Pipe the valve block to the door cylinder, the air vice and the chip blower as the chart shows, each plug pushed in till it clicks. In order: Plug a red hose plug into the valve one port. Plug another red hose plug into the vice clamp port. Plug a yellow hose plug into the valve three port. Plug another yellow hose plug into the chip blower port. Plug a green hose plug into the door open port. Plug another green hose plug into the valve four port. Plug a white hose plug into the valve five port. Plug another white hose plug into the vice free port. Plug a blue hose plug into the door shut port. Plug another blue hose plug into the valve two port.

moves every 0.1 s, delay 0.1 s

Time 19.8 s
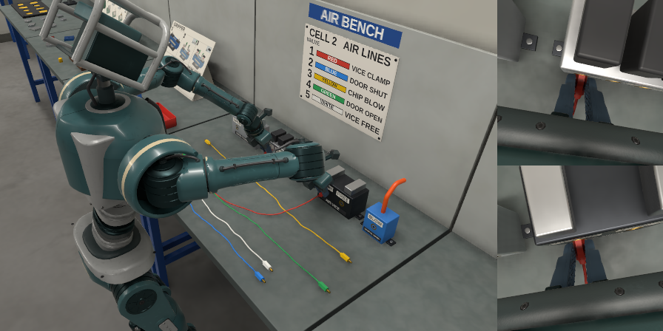C536 R560730522536589527560500420017e530642443 L517730584536589526559500419016e430646580

hold
hold
R500500499
R499495498 L498495499
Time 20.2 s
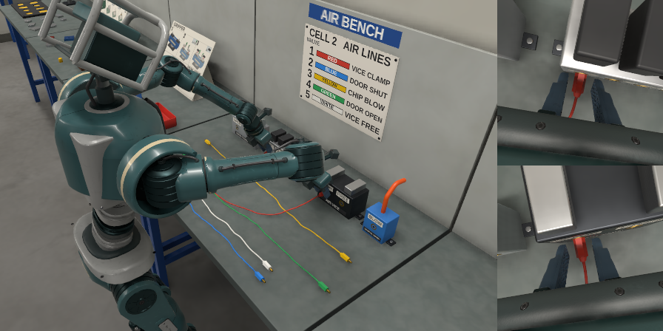C536 R559730522536589527560500420033e530641443 L517729583537589526559500419032e430646580

R497489497 L496488498
R497484496500504500500 L494482499501496500500
R497482493500508500500e500485497 L490481501501491500500
R498482487500514500500 L483482505500486500500
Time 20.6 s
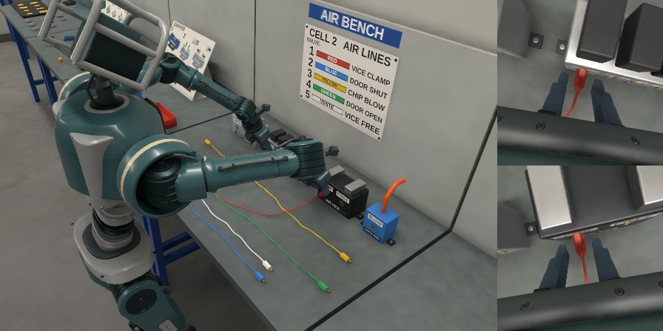C536 R558725520537589526557500418033e530639441 L515724583536589528562500421032e428643581

R500485478500518500500 L476485512500483500500
R503491471500519500500 L471492517500481500500e486490508
R506496467500520500500 L469498520500480500500
R506501465500520500500 L468502521500480500500
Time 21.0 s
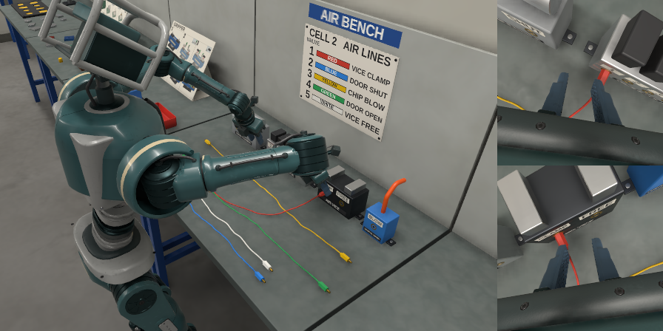C536 R559719509543589514531500405033e531633436 L502719589527589537582500442032e421638585

R507503465500520500500e503508479 L468503522500480501500
R507504465500520500500e503511479 L468504521500480501500
R507505464500520500500e502508483 L468504521500480500500
R507505465500519500500e501503486 L468504521501481500500
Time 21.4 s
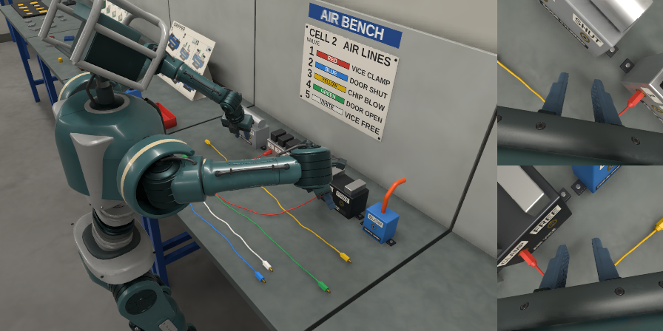C536 R562721496545589503506500400033e532635429 L490720597516589543594500465032e416638587

R506506465500519500500 L468505521500481501500
R506506466500520500500 L469505520500480501500
R506506467499520500500 L469505520500480500500
R506507470499519500500 L471506519500481500500
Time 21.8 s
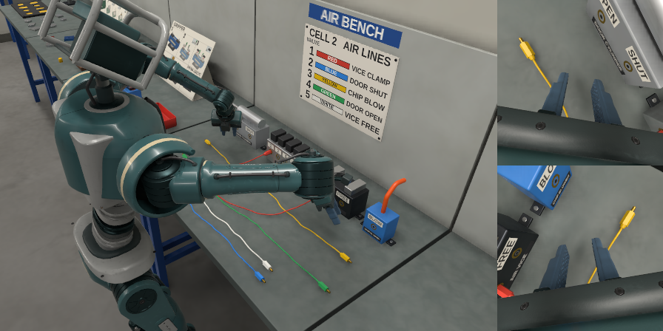C536 R565723481544589489477500403033e532636422 L477722606503589546600500493032e409639590

R504507473500519500500e500503495 L473507517500481500500e491502502
R504508474500520499500e500505496 L474508515501480501500
R504507477500520499500e500505497 L477507514501480501500
R502507479500520500500 L480507512500480500500
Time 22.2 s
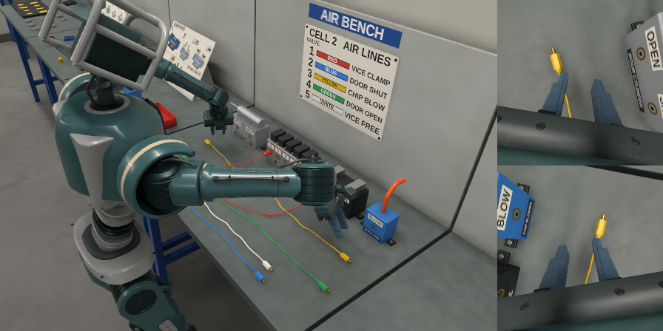C536 R567726468539589475447500415033e532639419 L464725613488588545597500526032e404640591

R502507482500519500500 L482508510500481500500
R501507484500519500500 L484508509500481500500
R501506486500519500500 L487507508500481500500
R501505489500516500500 L489506505500484500500
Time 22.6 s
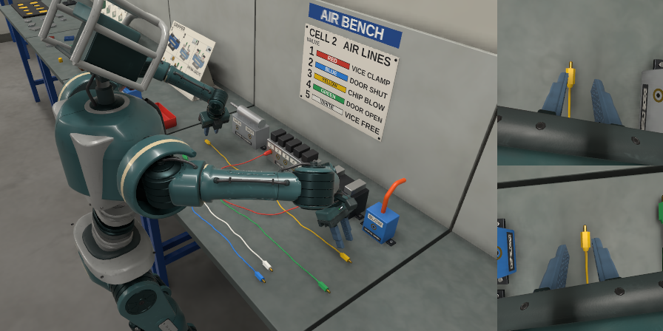C536 R568729462532589466428500431033e532641419 L458728617478589541587500548032e404643591

R500504491500511500500 L492504504500489500500
R500502495500506500500 L495502502500494500500
hold
hold
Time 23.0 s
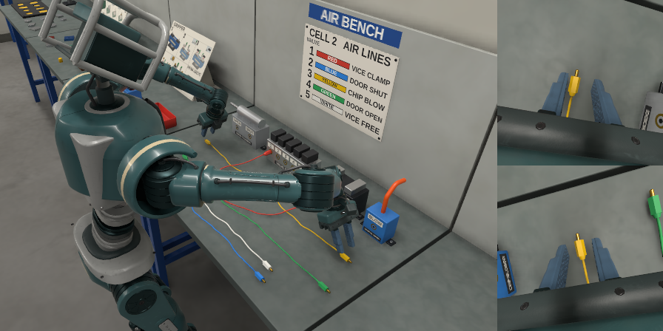C536 R568730459527589462419500442033e532642419 L455729618472589537579500561032e404645591

hold
R501507501500499500500 L500507498
R502514501 L499515497500501501500
R502519501500499500500 L499519497
R502518501500499499500 L500518498
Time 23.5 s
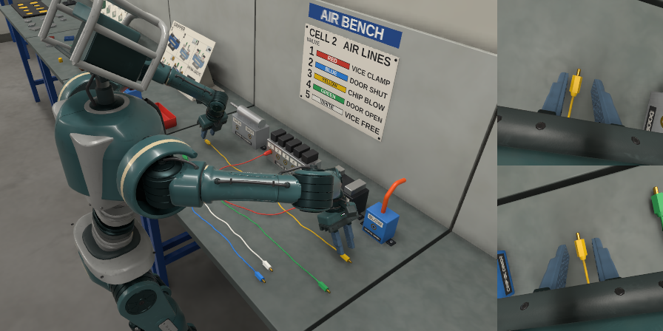C536 R568733459527589462419500441033e532644420 L455732617472588537580500560032e405646591

R501514500 L501515498e505506498
R501510500 L500511499e505503498
R500506500 L500505500
hold
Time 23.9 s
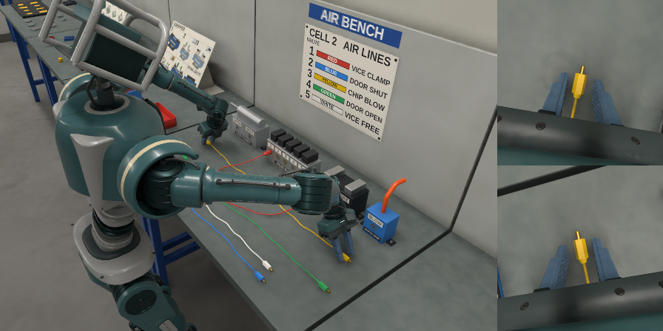C536 R569739459528588462420500441033e532647422 L455739617471588537580501560032e407649590

hold
hold
R500499500500500500468 L500500500500500500468
hold
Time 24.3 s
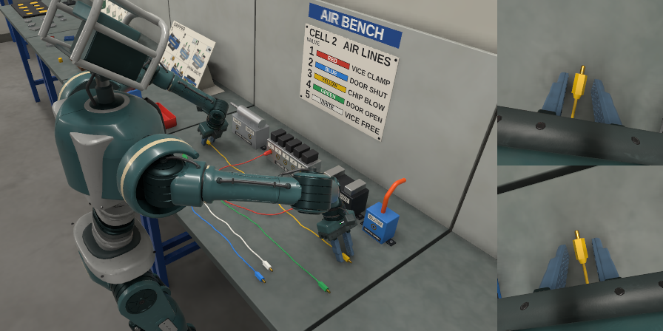C536 R569740459528588462420500441033e532647422 L455739617472588537580500560032e407649590

hold
hold
hold
hold
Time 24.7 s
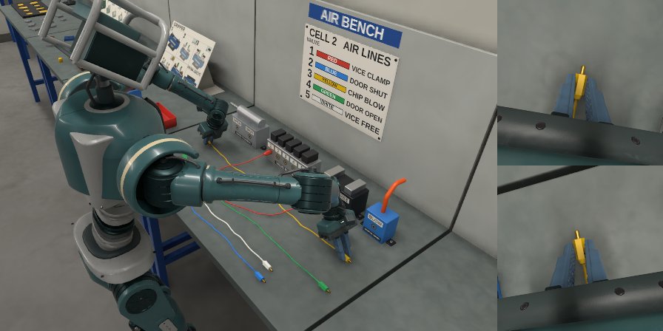C536 R569740459528588462420500440015e532647422 L455739617472588537580500560014e407649590

L500499500
R501498501 L501493498
R501495501500499500500 L503485497500502500500
R502492503500492500500 L506477495500508500500
R503491503500485500500 L510473492500515500500
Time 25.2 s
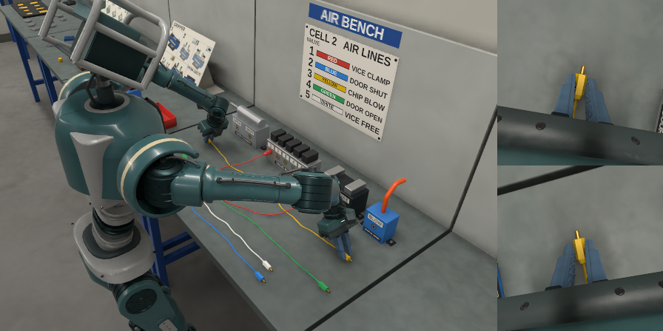C536 R569738460529588463421500439015e532647422 L456735616473588538582500558014e407648590

R504490503500482500500 L516473485500518500500
R504489503500482500500e501495493 L521477479500518500500e504484499
R505487504499482500500e498498483 L527484473500518500500
R505486504500482500500 L530491470500518500500
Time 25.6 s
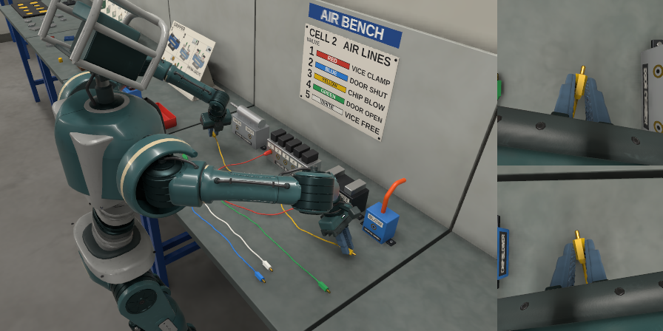C536 R571734462537588471439500421015e532643418 L463725609483588544594500535014e405641591

R505485505500482500500 L531495468500519500500
R505484506500482500500 L530497468500519500500
R505483506500481500500 L531498467500519499500e520497492
R506484506500482500500 L531498468500518499500e521497491
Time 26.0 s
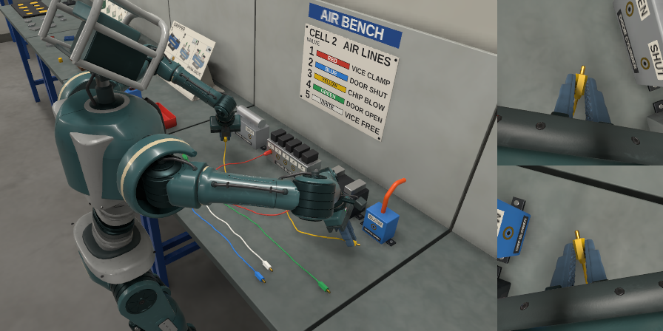C536 R573727464543588482463500407015e531641411 L476723595496588547600501508014e413640588

R506487507500482500500 L531497468500518500500e521497490
R508490509500482500500 L532497467500519500500e522499489
R509497509499482500500 L531498468500519500500e522500488
R510503509500482500500 L531498467499519500500e522499487
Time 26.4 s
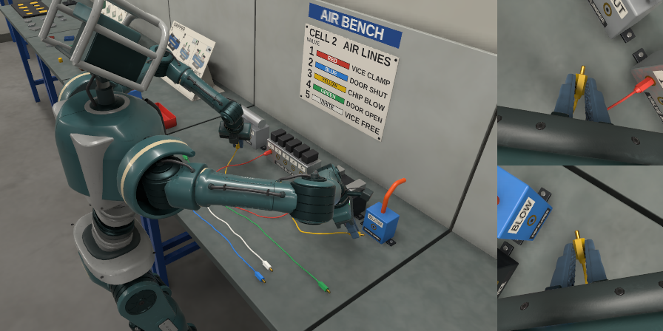C536 R576722467547588495489500401015e530639406 L490721582509588547598500481014e422639584

R509508508500482500500 L531498467500518500500
R508507508500481500500 L532497466500518499500
R507507507500481500500 L531498468500519499500
R506507507500482500500 L529499471500519500500e518502486
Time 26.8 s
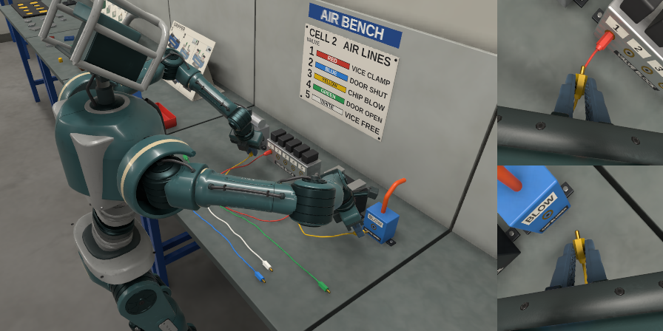C536 R580725471546588509519500402015e530640405 L505720566523588542588500452014e433639577

R505507506500482500500 L529503475500519500500e517503486
R505507506500481500500e498508494 L529508481499519500500e513505489
R504506505500482500500 L525512492499518499500
R503504505500482500500 L521514499500518499500
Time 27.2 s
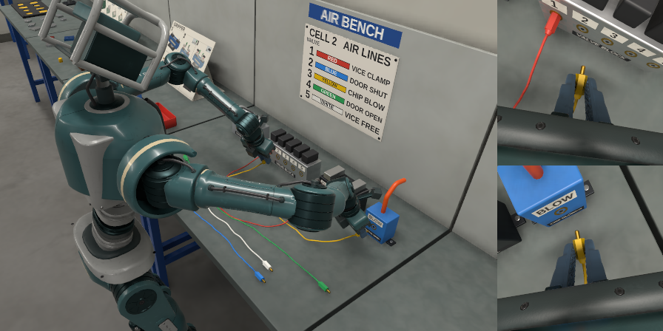C536 R582728474542589521545500410015e530642403 L517723558533588533572500430014e439642572

R503504505500485500500 L515514504500515499500
R502504503500489500500 L512513505500511500500
R502504502 L509510506500506500500
R502503502500498500500 L506507504
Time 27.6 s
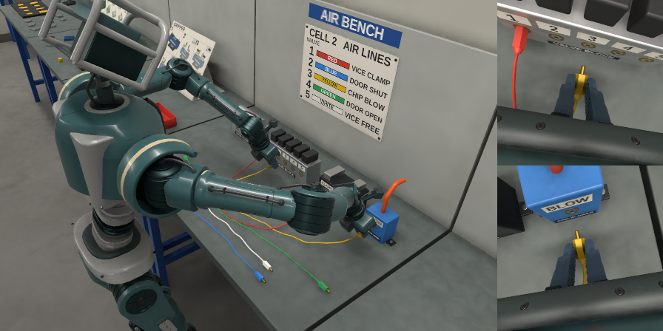C536 R583730475538588527559500419015e530643403 L522729560538588528559500419014e439646572

L503504502
hold
hold
hold
R507499505499500501500 L506499504499500501500
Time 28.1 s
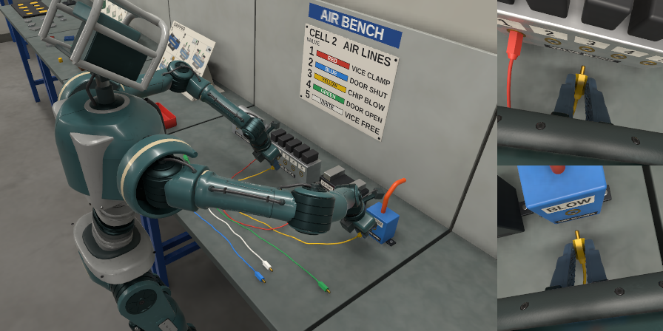C536 R583730476538588528559500419015e530643404 L523730561538588528559500419014e440647571

R513499510 L511499508
R513499510499500501500 L512499508499500501500
R509500506 L508500506
R506499504 L506499503
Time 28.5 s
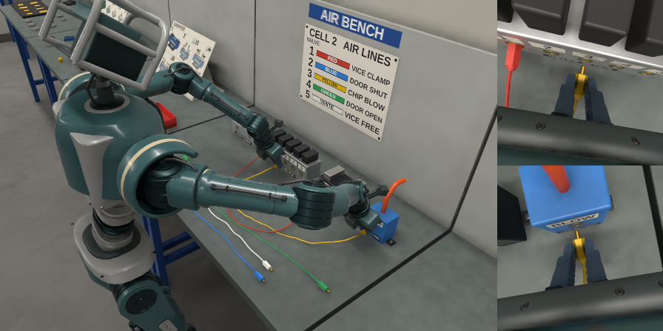C536 R587730479536589526559500419015e531644410 L527730564537589526559500419014e441648570

R505500503 L505500503
R506500504 L506500504
R508499506 L509499506
R511499508 L511499508
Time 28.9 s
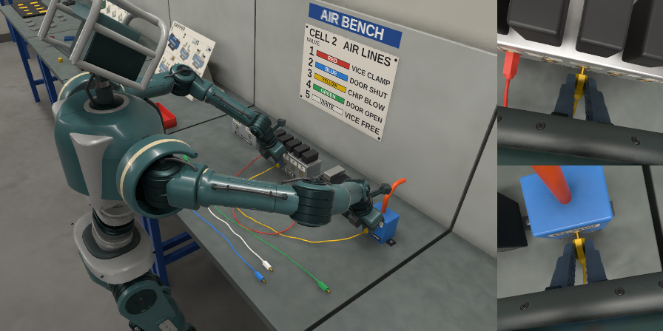C536 R589730480536590526559500419015e531645411 L528730564536589526559500419014e442649569

R512499509 L512499509e506499494
R514499510 L514499510e506501494
R516500511 L516499511e506501494
R516499511 L514499510e504500496
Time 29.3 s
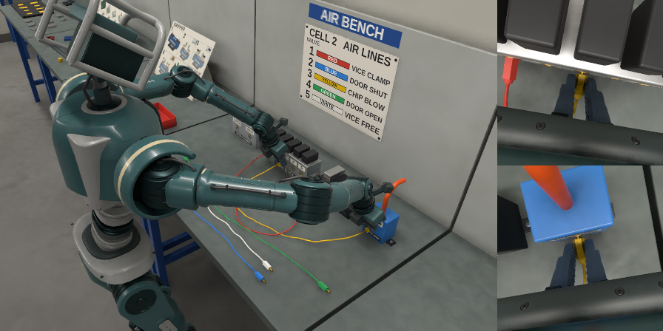C536 R590730480534591524559499419015e532646414 L530730566535590526559500419014e444650566

R512499509 L512499509e503501498
R507498506 L508499506
R503498502 L504499502
R500498500 L501499500
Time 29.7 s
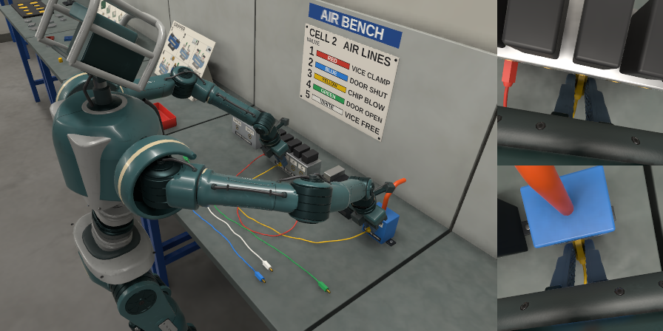C536 R591730481535591525559499419015e532646415 L530730566535590526559500419014e444650566

R499498499 L499499499501500498500
R499498500
R499498500
hold
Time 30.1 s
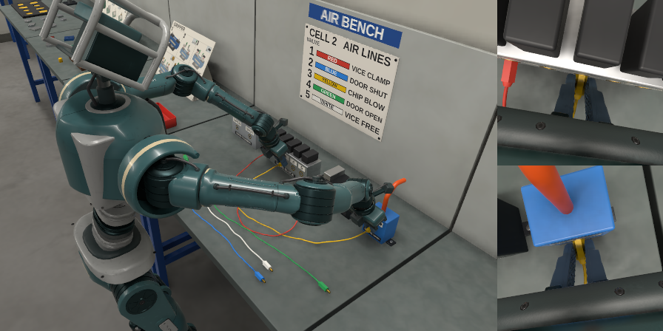C536 R591730481536589526559500419015e532645413 L530730566537589527559500419014e443649568

hold
R498498499501500500518 L499498499500500500518
hold
R499499499500500500500
hold
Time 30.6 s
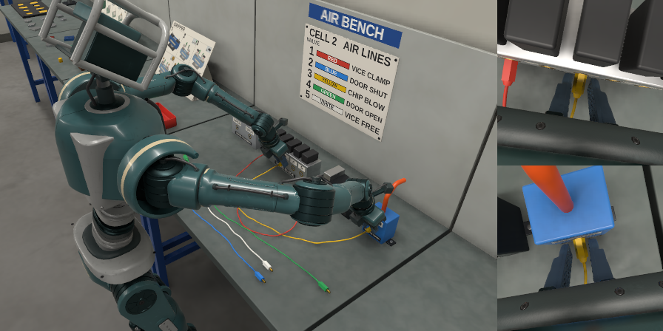C536 R590730481536589527559500419029e531645412 L530729565537589527559500419027e443648568

hold
hold
R499497499 L499496499
R498492498 L497489498
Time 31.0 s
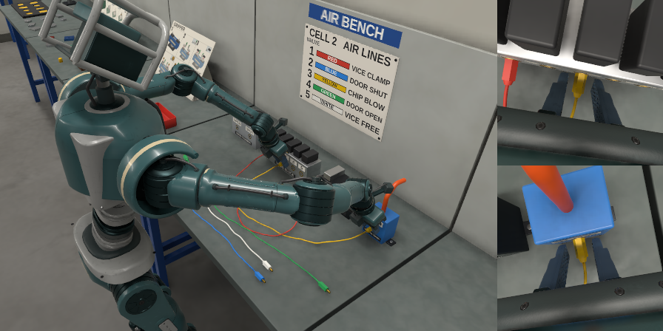C536 R590730481536589527559500419033e531645412 L530729565537589527559500419032e443648568

R497487497500502500500 L492481498500498500500
R496483496500506500500 L485476499500495500500
R492483492500511500500 L475478503500490500500
R488484487500516499500e497485488 L464485508500486500500e483481516
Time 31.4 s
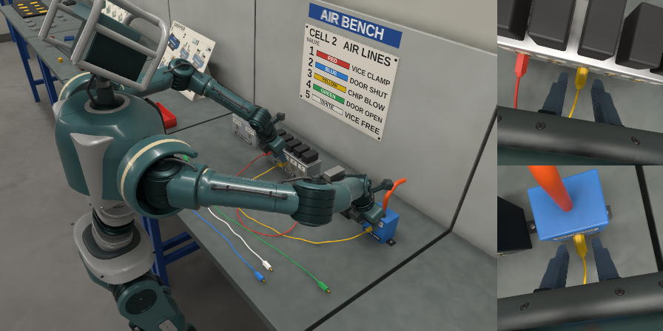C536 R589724479538589525554500416033e531641408 L525721565536589529563500422032e439642573

R484488482500518500500 L457494512500483500500
R480492478500519500500 L454499514500482501500
R478498475500520500500 L454503514500482501500
R478502474500520500500 L455503514501483501500e477494515
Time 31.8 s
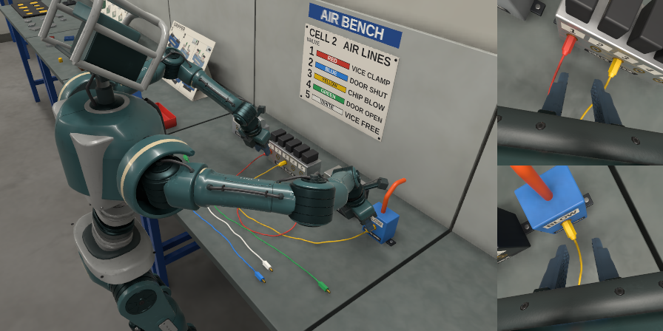C536 R581720471543589514531500405033e529638401 L507719570528589536580500440032e429637580

R477504474500520500500 L454504515500482501500e477496514
R477504475500519500500 L455503515500482500500e475497514
R477505475500519500500 L454504514500482500500e475498513
R477505475500520500500 L455503514501483501500
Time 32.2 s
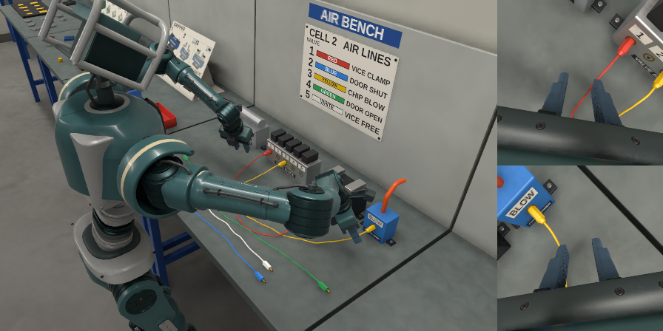C536 R572721460546589501503500400033e527638394 L488720575518589542592500462032e418636586

R477507475500520500500 L455503514500482501500
R477507476500519500500 L454503514500482500500
R479506477500519500500 L454504513500483500500
R480507479500519500500 L455505512500483501500e473502507
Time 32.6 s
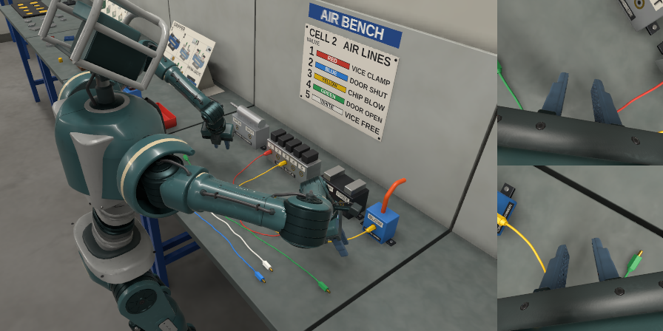C536 R562723450545589488474500403033e525640390 L468721581507589546599500487032e406637590

R482508480500520500500e499503498 L457506512500482501500e474501506
R483508482500520500500 L461507512500482501500e472509506
R485507485500519500500 L464508511500482500500e474515504
R486508486500519500500 L467511509501482500500
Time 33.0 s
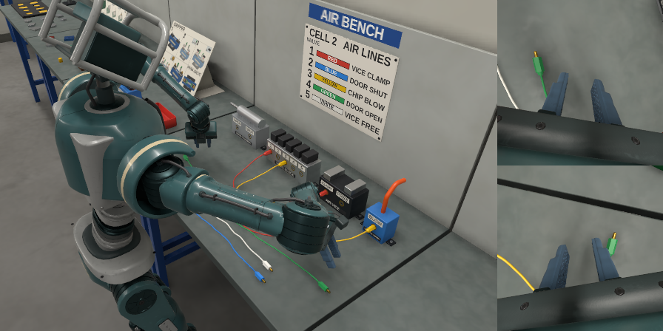C536 R556726442540589477451500413033e524641389 L453723585496589546600500509032e397638592

R488507488500519500500 L473509507501483500500
R489506489500519500500 L477509506500483501500
R490506491500517500500 L481508505500484501500
R492505492500514500500 L485507504500487500500
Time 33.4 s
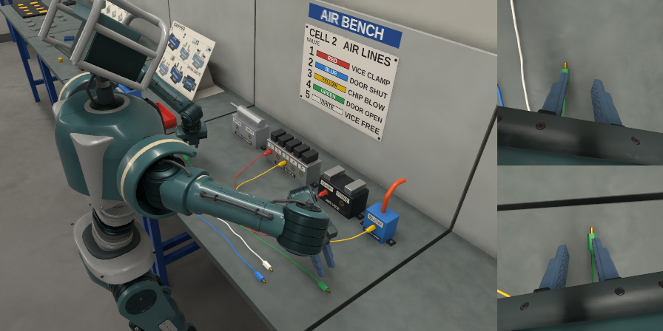C536 R550729437533589467429500430033e525643390 L440727588484588544594500534032e389642593

R495503495500509500500 L490505502500492500500
Le495506500
L499500500
hold
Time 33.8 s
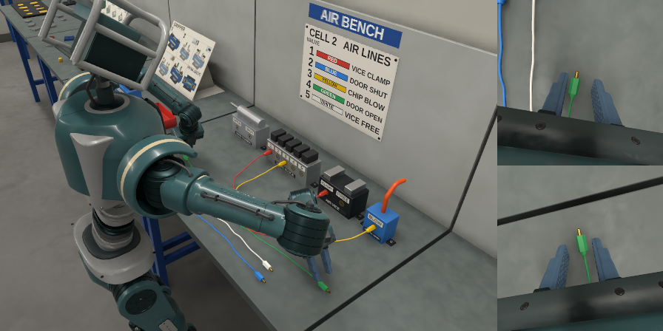C536 R548730434528588463420500441033e525644390 L436729590478588541589500546032e387645593

hold
R503507497 L500508498
R505514495 L500515496
R504518496 L500519496
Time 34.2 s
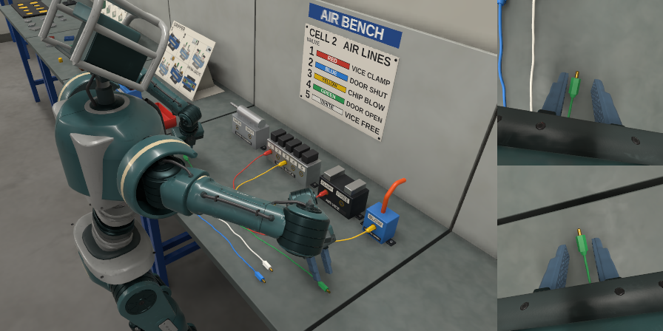C536 R548731434528589463420500441033e525644390 L436730589478588542589500546032e387646593

R502517498 L500518497500499500500
R500515499499500500500 L500516498e503511499
R500511500 L500511500e499511499
L500506500
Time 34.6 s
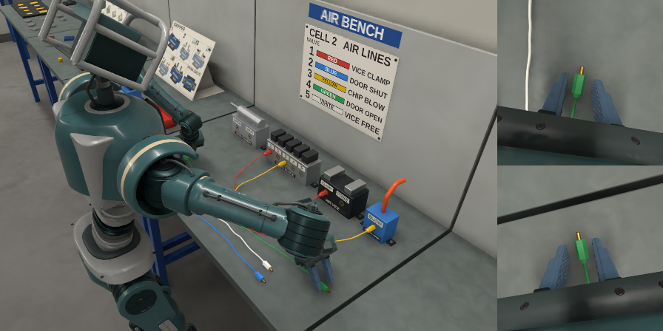C536 R549738433528588462420500441033e526646392 L436738588478588541588500547032e390650593

R500502500
R500500500
hold
R500500500500500500468 L500500500500500500468
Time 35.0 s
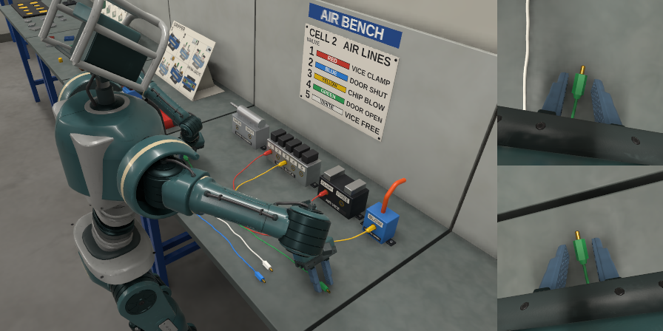C536 R549740433528588462420500441033e526647393 L436739588478588541588500547032e389652592

hold
hold
hold
hold
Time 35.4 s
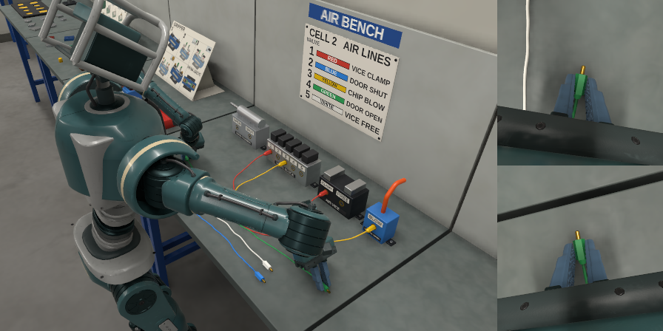C536 R549740433528588462420500441015e526647393 L436739588478588541588500547014e389652592

hold
R500498500 L500499501
R499490503 L501495501
R498480507500498500500 L502491502500501500500
R497471514500492500500 L503487503500507500500
R496468522500486500500 L505484505500513500500
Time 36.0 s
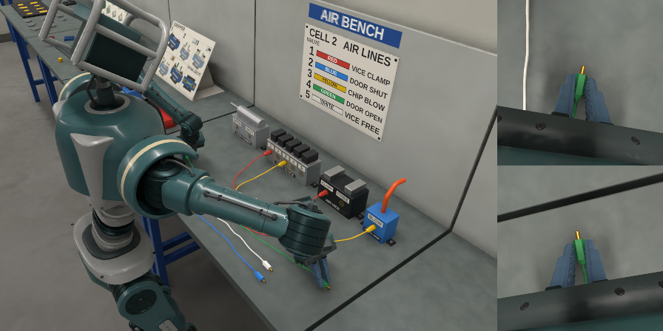C536 R549736434528588462420500440015e526646392 L436738588478588542589500546014e389651593

R493473536500482500500 L507481506500517500500
R490482548500481500500 L509479508500517500500
R488491554500482500500 L513479512500517500500
R488496555500482500500 L516481516500517500500
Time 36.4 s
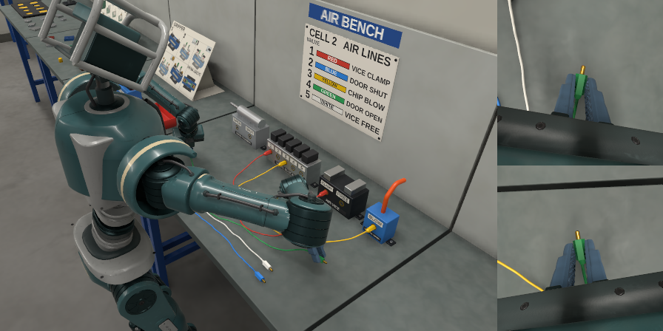C536 R546725448536588470437500423015e528643397 L439730591487588545597501526014e384647593

R487498555500481500500e511497545 L519484519500517499500e495489500
R487498554500482500500 L521489521500517499500e498490500
R487497555500482500500 L523493522501517500500
R487498554500482500500 L523495523501517500500
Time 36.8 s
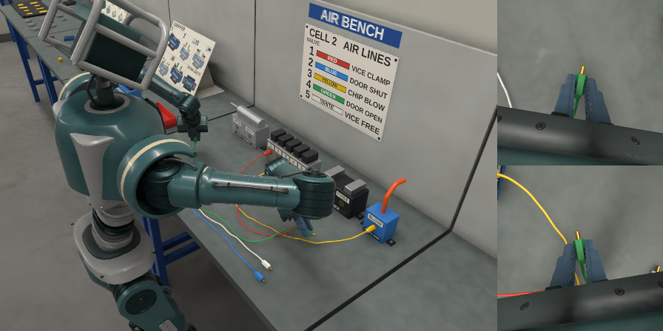C536 R540723471543588481459500409015e532642416 L447723599499589547600500501014e382642593

R487498555500481500500 L523495523500517499500
R487498555500481500500 L523496523500517499500
R486497555501482501500 L522497522500516500500
R486497554501482501500 L523498520500517500500
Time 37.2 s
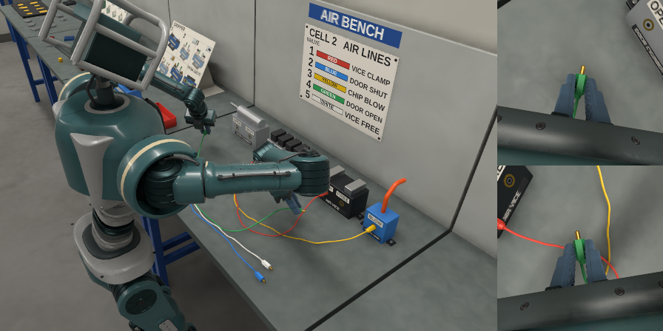C536 R535722494547588492485499401015e532642434 L456721609511588546597500477014e382641593

R486497555500481500500 L522499519500517499500e505497500
R486497555500481500500 L520502518500517499500e507497500
R486497555501481500500 L518504516501517500500
R487498554501482500500 L517506513501517500500
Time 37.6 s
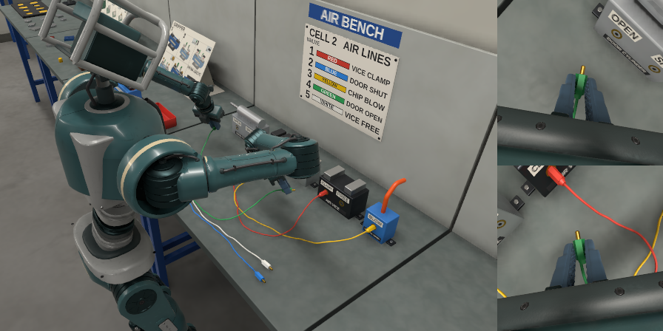C536 R528721517546588505512499401015e528643450 L465721617522588541589500454014e385640593

R488499552500482500500 L515508510500517500500
R490502550500481500500 L514510509500517500500
R498508542500481500500 L512510507500516499500
R505513533501482500500 L510509505500516499500
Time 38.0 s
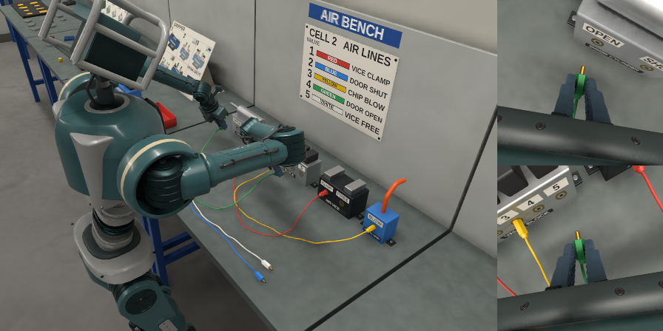C536 R523721540543589517539499408015e522644464 L472725622531588535574501433014e388642593

R511516523501485500500 L508508504500514500500
R513517515501489499500 L507507503500510500500
R512514508 L506506502500505500500
R508510504500498500500 L504505502
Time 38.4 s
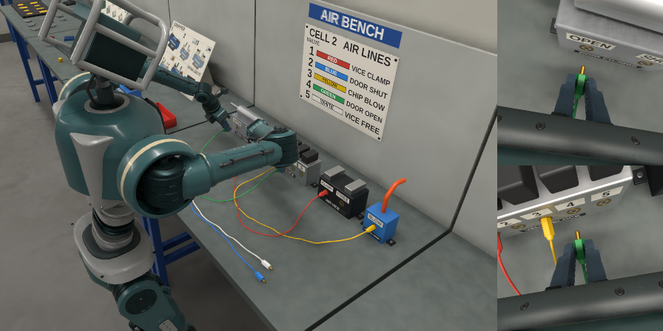C536 R526727551538588527558500418015e519649468 L476728624538588528560500420014e390644593

R505505503
hold
R500500500
R500500499
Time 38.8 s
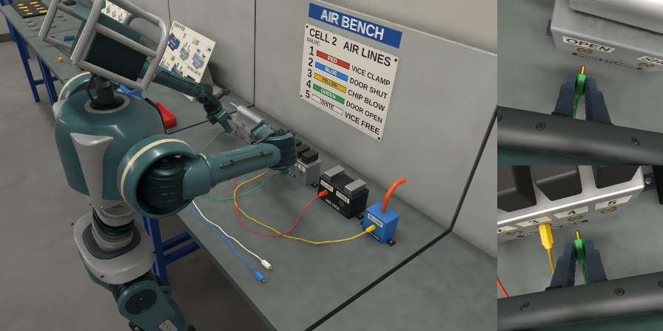C536 R528730552538588528559500419015e518651469 L477729624538588528559500419014e391645593

hold
hold
R504500502500499500500 L504500504499500502500
R509500504499498501500 L508500508498500503500
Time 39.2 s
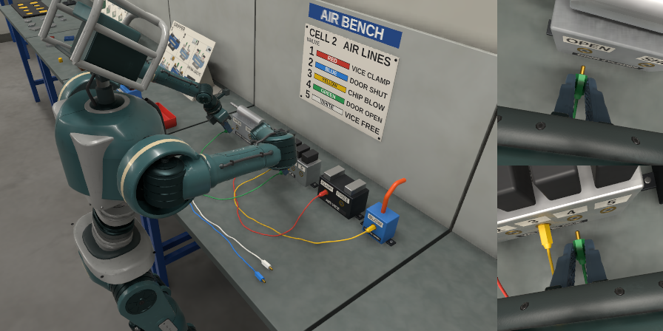C536 R528730552538588528559500419015e518651469 L477729624538588528559500419014e391645593

R509501505499498501500 L510501508
R508500505 L507501506
R506499504 L505500504
R505499504 L506499504e509498499
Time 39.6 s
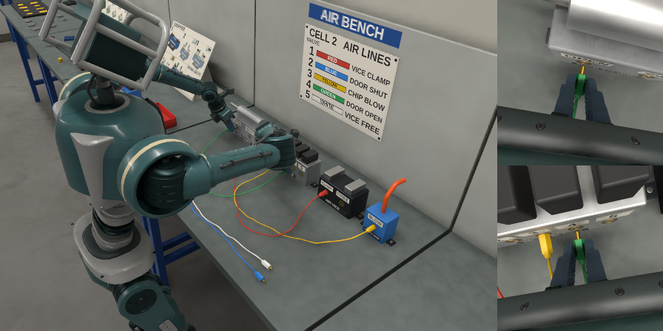C536 R532730554537589528561500421015e517652470 L480730627535590526559500419014e396646592

R506500504 L507500505
R509499505 L508498506
R511499507 L510499508
R513499508 L512499509
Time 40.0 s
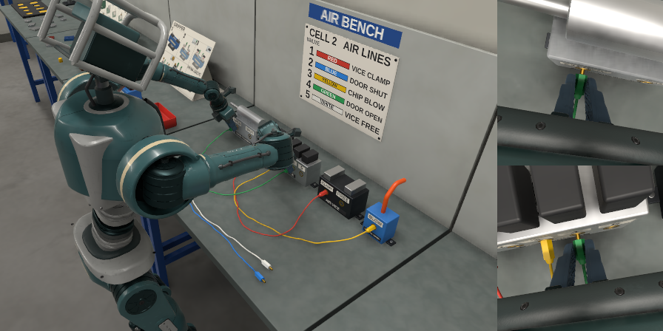C536 R533730555536589527561500421015e516653471 L481730628535590525559500419014e399646592

R514499509 L514499510
R516499510 L515499511
L514499510
R512499508 L511498509
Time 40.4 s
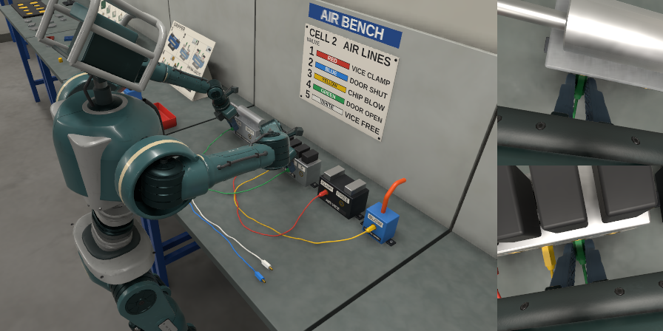C536 R535730556535590526561499421015e514654473 L483730629533591524559500419015e402648591

R508499505 L507498505
R503499502 L503498502
R501499500 L500498500
R499499498 L499498499
